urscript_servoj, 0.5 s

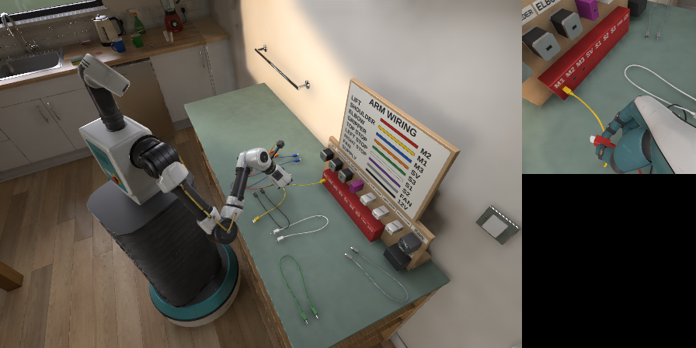R joints 0 37 125 11 -98 130, 435 -410 114, 61 21 -76, -14 -92 -37, 2, tips 18 34 124, 17 57 126, 7 46 62, -10 43 55, -22 42 51. Torso joints 350. Base. Camera -277 -900 1039, 51 47 -72, 62 -78 -6
servoj([0.0020, 0.6536, 2.1792, 0.1933, -1.7190, 2.2640])
rq_move(250)
set_thumb([0.018, 0.034, 0.124])
set_index([0.017, 0.057, 0.126])
set_middle([0.007, 0.046, 0.062])
set_ring([-0.010, 0.043, 0.055])
set_little([-0.022, 0.042, 0.051])
set_torso([0.350])
set_base([0.000, 0.000, 0.0000])

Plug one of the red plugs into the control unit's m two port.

servoj([-0.0395, 0.9061, 2.1494, 0.5211, -1.5925, 2.3922])
rq_move(255)
set_thumb([0.019, 0.050, 0.119])
set_index([0.019, 0.041, 0.119])
set_ring([-0.011, 0.043, 0.055])
set_little([-0.021, 0.042, 0.051])
set_base([0.000, 0.000, -0.0001])
